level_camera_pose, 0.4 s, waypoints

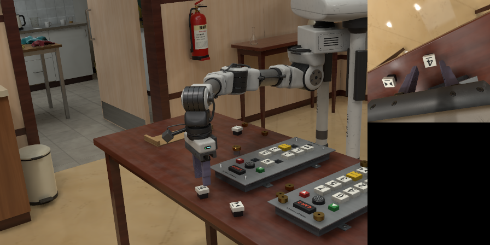R 10 523 1136, 1 100 1, -35 -1 94, 48. Base. Camera 585, -2 30 95, 100 8 0
R503631534501600501465499594048 B500500500

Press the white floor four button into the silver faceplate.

R502638535501600500466500594048
